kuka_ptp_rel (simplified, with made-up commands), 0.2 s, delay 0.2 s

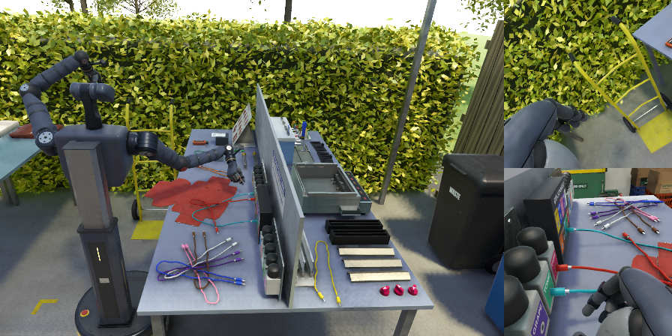R joints 44 19 61 59 -82 -99 141, 300 -714 105, -19 -59 -79, -95 32 0, 10, tips 15 29 124, 15 65 125, 6 43 74, -10 40 66, -21 39 59. L joints 129 33 -83 85 91 -99 52, 530 142 589, 0 0 -100, -100 0 0, 96, tips 15 12 123, 21 -106 124, 4 -106 125, -13 -107 122, -28 -104 102. Torso joints 761. Base. Camera -1448 -627 1081, 89 -7 -45, -6 -100 4

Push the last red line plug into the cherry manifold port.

R: PTP_REL {A1 -0.26, A2 -0.11, A3 0.38, A4 0.20, A5 -0.17, A6 -0.67, A7 0.67}
R: GRIP(9.9)
L: PTP_REL {A1 -0.22, A2 -0.20, A3 -0.13, A4 -0.47, A5 -0.14, A6 0.18, A7 -0.29}
